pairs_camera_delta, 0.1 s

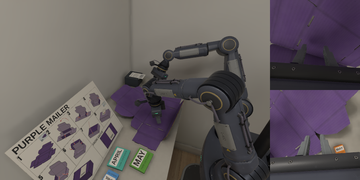R 116 -19 990, -40 86 32, -44 -49 75, 25. L 130 151 829, 24 73 64, 4 -67 74, 42. Base. Camera 628, 0 -84 -54

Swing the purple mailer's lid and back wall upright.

R: position x=-50 y=-24 z=+29 rotation rx=-11.9 ry=+12.1 rz=+5.3 grip=-25 | L: position x=-3 y=+6 z=-18 rotation rx=+3.2 ry=-8.0 rz=-18.0 grip=-1
